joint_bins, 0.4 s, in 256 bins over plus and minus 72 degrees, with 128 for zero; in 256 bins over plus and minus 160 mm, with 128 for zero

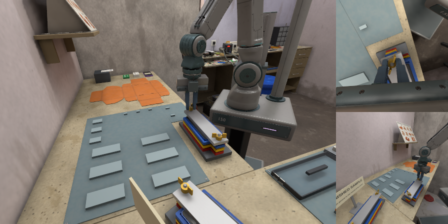R joints 85 5 56 135 -7 42 -54, 333 -167 85, 0 0 -100, -50 87 0, 16. Torso joints 419. Base. Camera 879 37 371, -77 -43 -47, -47 88 -4

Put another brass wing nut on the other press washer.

128 128 128 128 128 128 129 116 128 128 128 128
